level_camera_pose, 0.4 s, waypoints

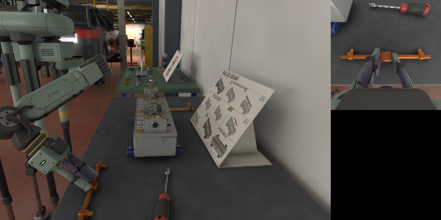R -213 387 509, 70 71 6, 9 0 -100, 29. Base. Camera 418, 1 33 94, 100 -2 0
R447597377570571506509500400029 B500500500

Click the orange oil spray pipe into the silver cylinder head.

R447596377569572508512500401019
